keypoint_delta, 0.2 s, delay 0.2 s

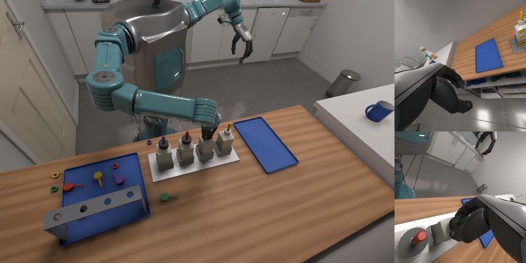R 97 553 482, -1 100 0, 56 1 83, 32, tips 15 23 124, 24 69 126, 6 70 126. L 258 432 933, 0 100 0, -82 0 58, 46, tips 15 -16 124, 23 -77 125, 6 -77 126. Base. Camera 710, 7 75 66, 100 -10 0

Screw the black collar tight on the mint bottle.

R499500499495500536507500467t501510498i499496499m500494498 L500500500503499497496499502t500500500i500500500m500500500 B500500500
